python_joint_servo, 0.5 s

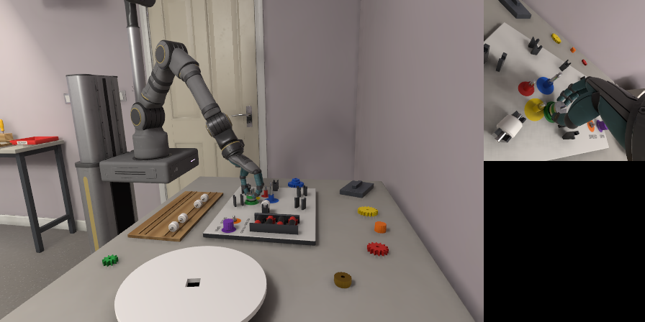R joints 24 34 -6 107 47 3 -45, 505 -232 43, 0 -1 -100, 87 -49 0, 20, tips 13 22 104, 21 55 105, 5 56 105. Torso joints 582. Base. Camera 691 -1020 319, -25 94 -22, 97 25 -5
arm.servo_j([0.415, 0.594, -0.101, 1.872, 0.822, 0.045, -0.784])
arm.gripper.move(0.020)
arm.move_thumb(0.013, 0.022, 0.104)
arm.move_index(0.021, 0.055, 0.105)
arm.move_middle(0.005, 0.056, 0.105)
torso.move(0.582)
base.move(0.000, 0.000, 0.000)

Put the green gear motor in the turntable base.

arm.servo_j([0.466, 0.623, -0.041, 1.866, 0.815, 0.009, -0.798])
arm.gripper.move(0.005)
arm.move_thumb(0.015, 0.039, 0.098)
arm.move_index(0.019, 0.046, 0.102)
arm.move_middle(0.004, 0.047, 0.102)
